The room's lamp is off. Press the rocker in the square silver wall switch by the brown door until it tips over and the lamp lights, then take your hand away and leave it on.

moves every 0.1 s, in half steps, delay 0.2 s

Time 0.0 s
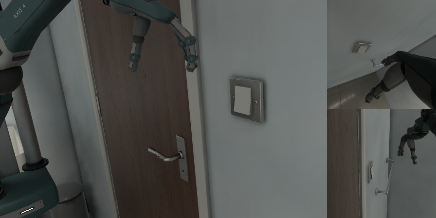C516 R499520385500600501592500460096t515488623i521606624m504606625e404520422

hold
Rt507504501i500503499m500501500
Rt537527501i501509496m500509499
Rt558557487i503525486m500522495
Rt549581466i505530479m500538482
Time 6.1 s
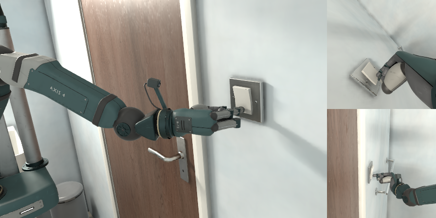C516 R536551397594502534534498406000t521544580i517548624m506544574e401516429

hold
R510500506
R507500505
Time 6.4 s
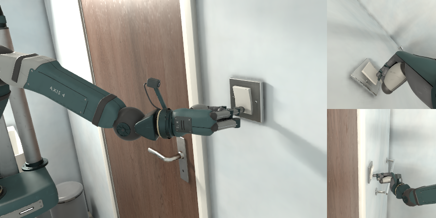C516 R536551397594502534534498406000t521544580i517548624m506544574e401516429

R498500501500500500500
R485500492500502500500
R458500481500504500500
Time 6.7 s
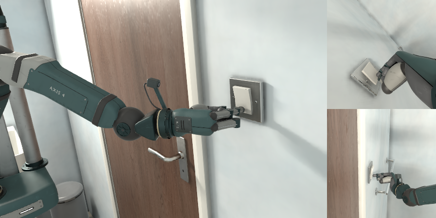C516 R535551397594502534534498406000t521544580i517549625m506544574e400515429

R431498473500508500500i500498499
R413498474500508500500
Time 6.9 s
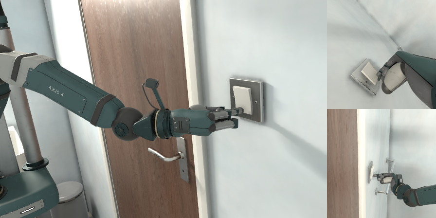C516 R533551396594502533534498406000t521544580i517550625m506544574e399515429

R405500478500508500500i500498500
R400500483500508500500
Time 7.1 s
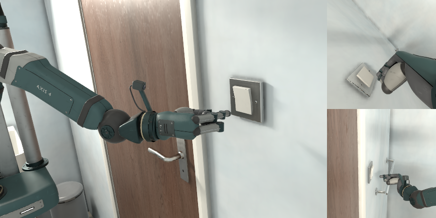C516 R522550392595502530530498405000t521544580i517548624m506544574e391510430

R403500488500508500500
R423500496500506500500
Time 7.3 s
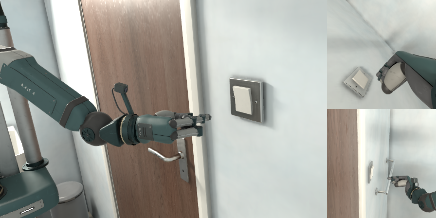C516 R512550390596502527527498404000t521544580i517548625m506544574e384507431

R445500500500504500500
R473500501
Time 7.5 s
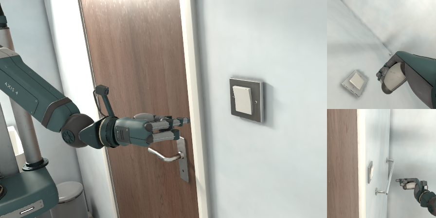C516 R504550389597502525525498403000t521544580i517548625m506544574e380505432

R491500500
hold
